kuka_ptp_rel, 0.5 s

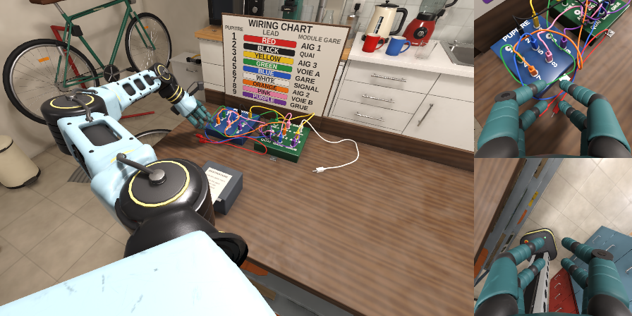R joints 116 72 -100 119 -76 99 -29, 396 -284 195, 0 0 -100, -23 -97 0, 25, tips 19 -20 131, 19 20 131, -19 20 131, -19 -20 131. L joints 91 120 -100 68 -54 64 -159, 247 732 87, 59 -5 -81, -11 -99 -1, 18, tips 19 17 131, 19 -17 130, -19 -16 130, -19 16 130. Torso joints 679. Base. Head 66 44. Camera 85 77 534, 29 66 -69, 92 -40 0

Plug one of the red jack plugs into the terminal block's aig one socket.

R: PTP_REL {A1 0.00, A2 -0.05, A3 0.00, A4 -0.01, A5 0.01, A6 0.00, A7 0.04}
R: GRIP(24.5)
L: PTP_REL {A1 -3.36, A2 -4.41, A3 0.25, A4 -2.93, A5 -3.65, A6 5.42, A7 -8.31}
L: GRIP(18.7)
L: SET_thumb({thumb_x 0.0, thumb_y 0.8, thumb_z 1.1})
L: SET_index({index_x 0.0, index_y -2.3, index_z 1.2})
L: SET_middle({middle_x 0.0, middle_y -3.3, middle_z 1.2})
L: SET_ring({ring_x 0.0, ring_y 3.3, ring_z 1.2})
